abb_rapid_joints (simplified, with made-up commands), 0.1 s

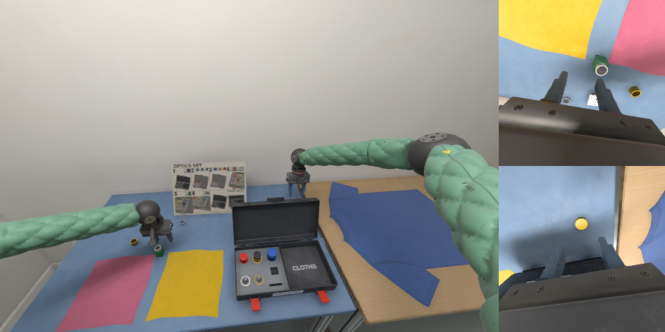R joints 91 28 -121 69 -70 72 -153, 907 -231 159, -21 -2 -98, 13 -99 0, 57. L joints 62 68 -90 114 62 -66 59, 648 395 108, 13 1 -99, -11 99 -1, 49. Torso joints 858. Base. Camera 155 5 836, 83 2 -56, 2 -100 0
T_ROB_R: MoveAbsJ [91.3,27.9,-121.5,68.8,-70.3,72.1,-152.7], v10, fine, tool0;
T_ROB_R: g_MoveTo 57.0;
T_ROB_L: MoveAbsJ [62.5,67.6,-90.5,114.2,61.7,-66.3,59.2], v10, fine, tool0;
T_ROB_L: g_MoveTo 49.4;
Set_torso [857.7];
Set_base [0.0,0.0,0.0];

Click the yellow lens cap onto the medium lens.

T_ROB_R: MoveAbsJ [89.8,27.6,-121.7,68.2,-71.1,70.7,-152.7], v150, fine, tool0;
T_ROB_L: MoveAbsJ [62.8,69.4,-90.4,110.0,66.2,-65.3,53.0], v300, fine, tool0;
